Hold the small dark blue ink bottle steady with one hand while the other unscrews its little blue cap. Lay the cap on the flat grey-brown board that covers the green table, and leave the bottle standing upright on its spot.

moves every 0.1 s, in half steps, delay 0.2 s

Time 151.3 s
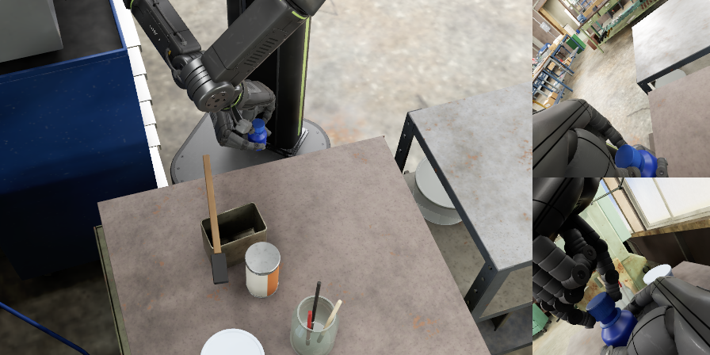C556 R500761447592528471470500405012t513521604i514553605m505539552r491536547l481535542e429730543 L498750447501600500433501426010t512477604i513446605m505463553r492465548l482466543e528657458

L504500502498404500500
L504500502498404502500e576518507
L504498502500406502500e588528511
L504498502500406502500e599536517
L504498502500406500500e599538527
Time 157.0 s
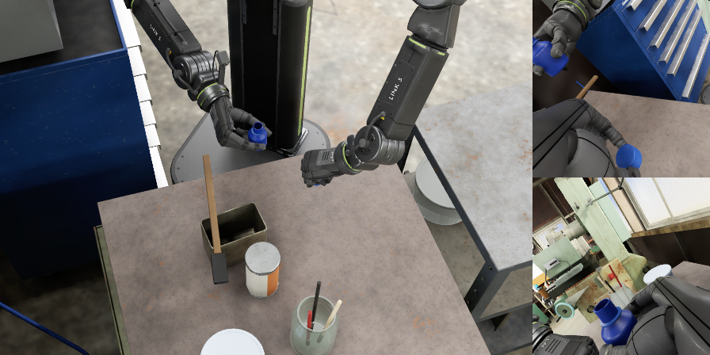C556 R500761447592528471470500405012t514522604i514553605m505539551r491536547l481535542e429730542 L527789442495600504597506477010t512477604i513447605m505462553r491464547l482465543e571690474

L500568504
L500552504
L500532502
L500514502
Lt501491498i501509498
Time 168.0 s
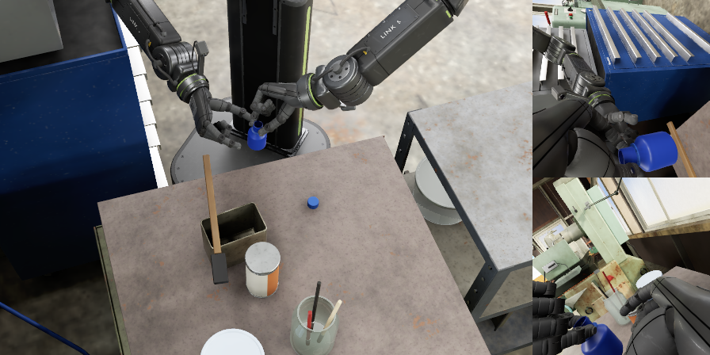C556 R490758450592528471470500405038t513505605i513574605m505537562r491534555l482533550e419730546 L498752448443569456562500421005t513474604i513448605m506463554r492466549l482466544e586677482

R455474528500514500500 L503492472500498500500
R432464546498522498500 L497492458500492500500
R420456561498526498500 L490490452500482500500
R415452573498530498500 L484492449500472498500
R417450581498532498500 L478496449500466498500i502509497r499499499
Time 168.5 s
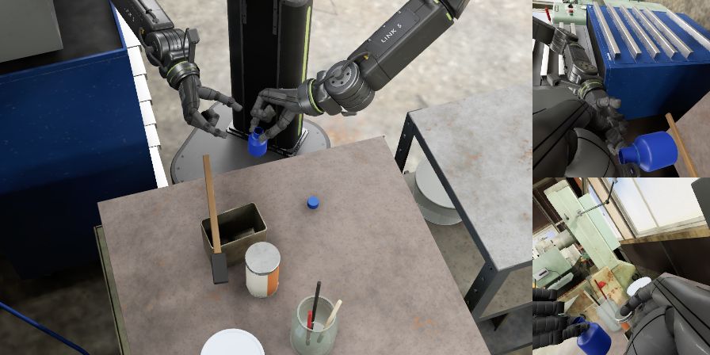C556 R482753454589527463462500408038t513505605i513574605m505537562r491533555l482533550e416733554 L498751443444570455563501423005t513474604i513448605m506463554r492466549l482466544e585677481

R421450585498532498500e508518628 L472498453500462498500t500491498i502510497m500499500l500499499
R423452585496532498500 L468502453500460500500t500489497i502511496m500499499
R425452585496530498500 L463504457500460500500t500487496i501512496r500499499
R429454588496530498500 L463506457500460498500t501486495i502514495r500499499
R435456584498528498500 L459508461500458498500t502485495i502515495m500500499l500500499
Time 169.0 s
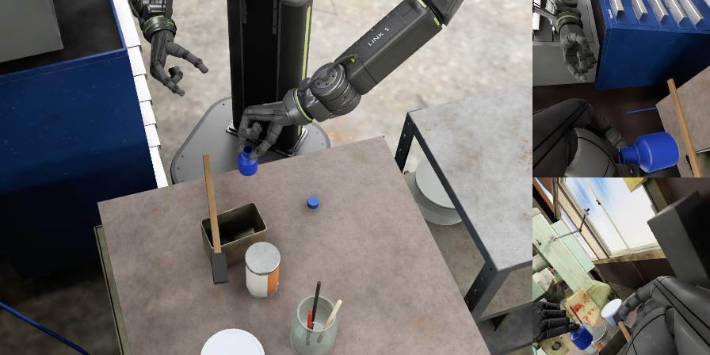C556 R464743471578526444442500419038t513505605i513574605m505537562r491533555l482533550e416738581 L493750431458571443581500441005t512474605i514449605m506462554r491465548l482465544e581678478

R443462576498526498500 L459508463500458500500
R452468564498522498500 L457510462500458500500r500500499
R462474553498518498500 L457512462500460498500
R477482533498512498500 L457516462500460498500
L457518462500460498500
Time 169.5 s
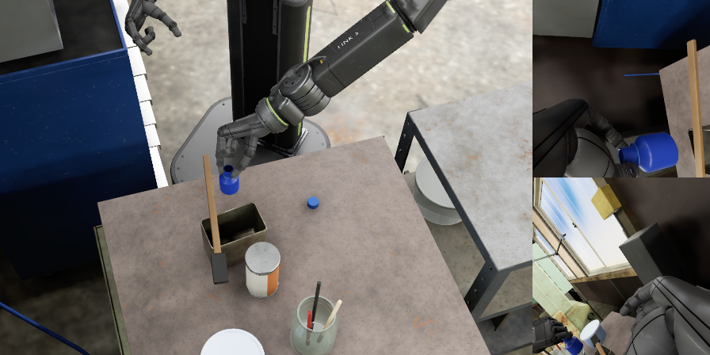C556 R451735487567525430428500431038t513505605i513574605m505537562r491533555l482533550e421736604 L484752422477571434595501468004t512473604i513449605m506462553r491464547l482465543e571676470

L457520464500458498500
L457520466500458498500
L457520468500458498500e417512477
L457522470500460498500e419520483
L457524472500460498500e420530489
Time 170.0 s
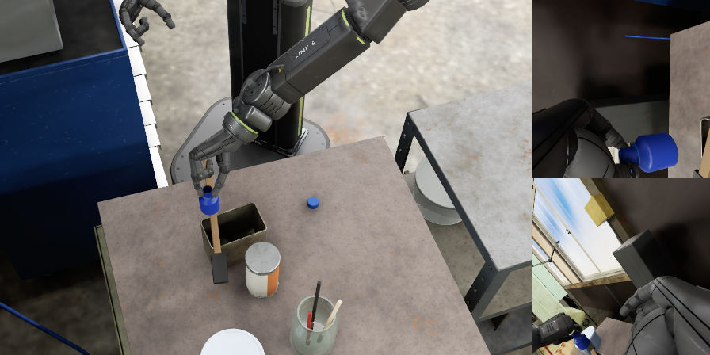C556 R448733489564524427425500434038t513505605i513574605m505537562r491533555l482533550e423734609 L475757414498572431600500497004t512473604i513449605m506462553r491464547l482465543e553674462

L455526472500460498500e420536495
L457528472500460498500
L457532472502460498500
L459534475502460498500
L459534473500458498500
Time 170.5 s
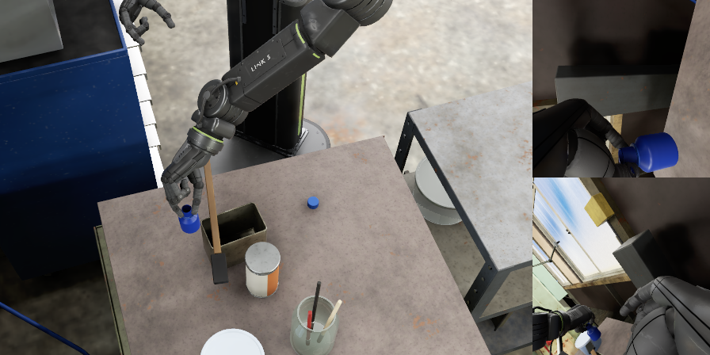C556 R448733489564524427425500434038t513505605i513574605m505537562r491533555l482533550e424734609 L467761408517572433597499523004t512473604i513449605m506462553r491464547l482465543e536679459

L463536475500460498500
L465536475500462500500
R504500502 L467538475500468500500
L473538477500476500500
L479536481
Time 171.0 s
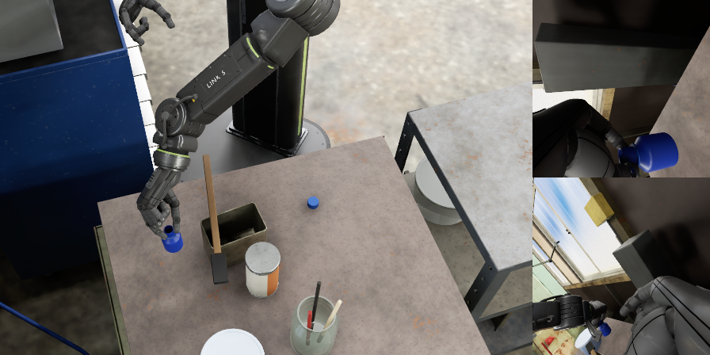C556 R448733489564524427425500434038t513505605i513574605m505537562r491533555l482533550e424734609 L458770401538573443585497553004t512473604i513449605m506462553r491464547l482465543e517688463

L487532484
L492522490
hold
hold
Lt501490497i502511496
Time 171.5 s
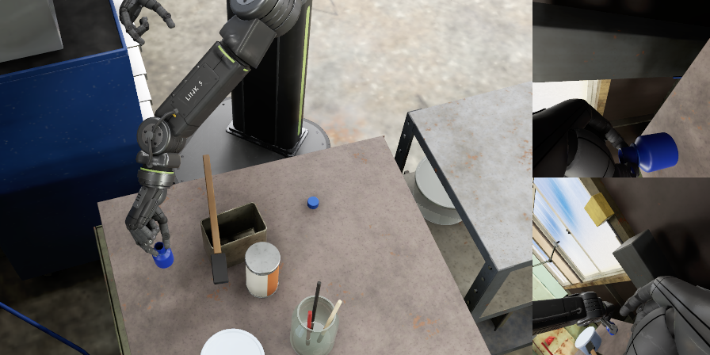C556 R448733490564524427425500434038t513505605i513574605m505537562r491533555l482533550e424734610 L454776397543573447580497560004t513473604i513449605m506462553r491464547l482465543e502698472

L504500502t501494499i501507498
Lm500500501r500500501l500500501
hold
Lm500500502
R504500500 L506498502
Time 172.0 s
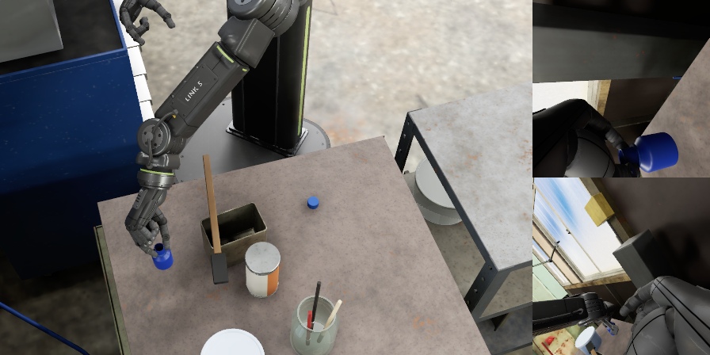C556 R449733490564524427425500434038t513505605i513574605m505537562r491533555l482533550e424734610 L454777397543573446580497559006t513474605i513449605m506462553r491464547l482465543e501699473

hold
hold
hold
hold
R504504502e494504498 L504502502
R504516502e494516498 L504514502e496516502
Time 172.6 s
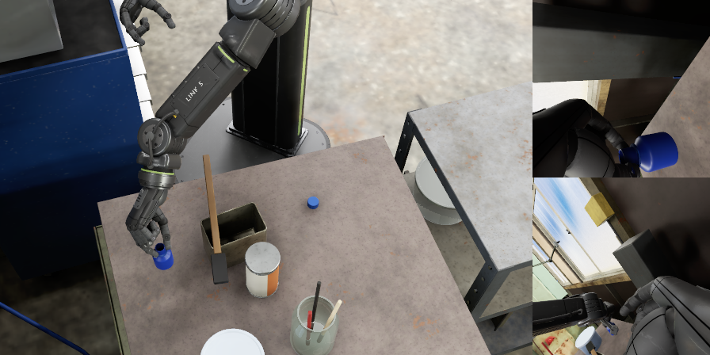C556 R449733489564524427425500434038t513505605i513574605m505537562r491533555l482533550e424734609 L454777397543573446580497559006t513474605i513449605m506462555r491464548l481465543e501699473

R504532500e494532498 L504532500e494534504
R502550500e498546498 L502550500e488552510
R502562500e502552500 L502564500e483566517
R502562502e502554500 L502562502e488566514
R504554502e500554500 L504554502e496558506
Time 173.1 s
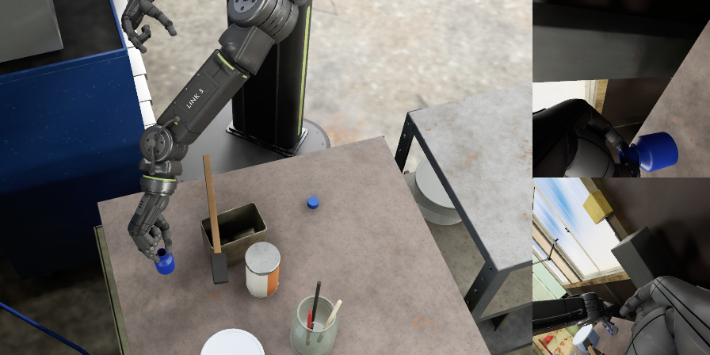C556 R449739489564524427425500434038t513505605i513574605m505537562r491533555l482533550e424738609 L454783397543573446580497559006t513474605i513449605m506462555r491464548l481465543e501704473

R504550502e498552498 L504548502e498554502
R504548500e496552498 L504546502e500550498
R502538500e492552496 L504536502e508538488
Re492536496 Le511522484
hold
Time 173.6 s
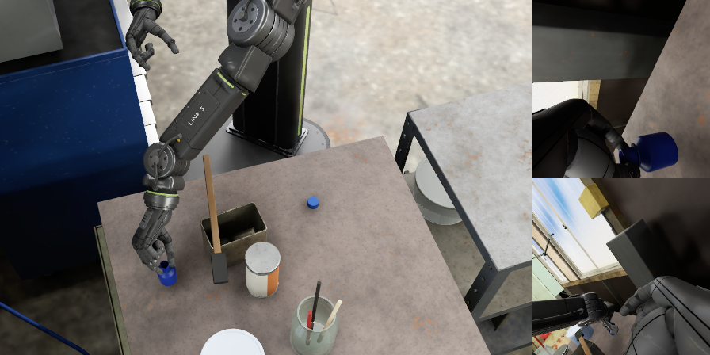C556 R449751489564524427425500434038t513505605i513574605m505537562r491533555l482533550e424750610 L454795397543573446580497559006t513474605i513449605m506462555r491464548l481465543e500716474

L504500502
hold
hold
L502500502
hold
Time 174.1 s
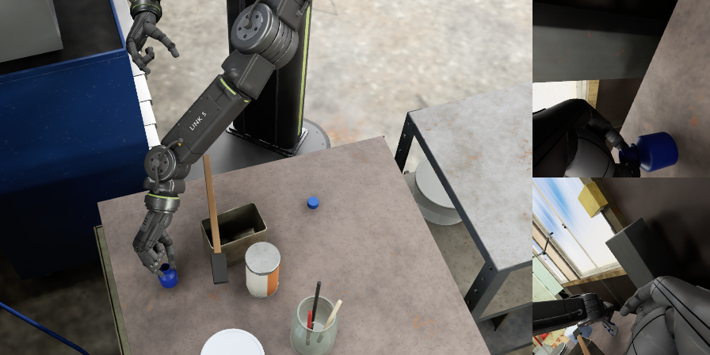C556 R449753489564524427425500434038t513505605i513574605m505537562r491533555l482533550e423754609 L454797397543573446580497559006t513474605i513449605m506462555r491464548l481465543e501719472

L502502502
L500506502
L500510504
L500510502
L502506502
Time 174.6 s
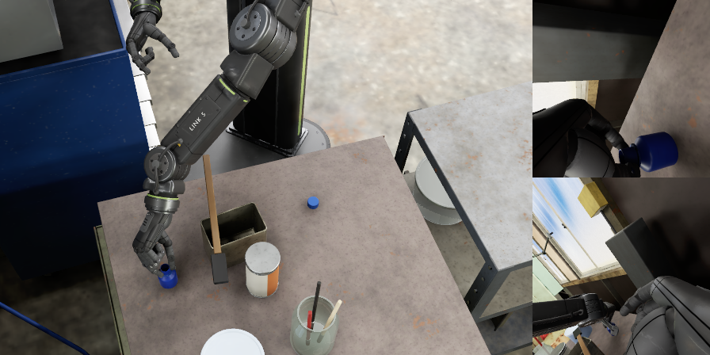C556 R449753489564524427425500434038t513505605i513574605m505537562r491533555l482533550e423754609 L454797397543573446580497559006t513474605i513449605m506462555r491464548l481465543e501719473

L502506502
L502506502
L502506502
hold
L502498502t501490497i501509497
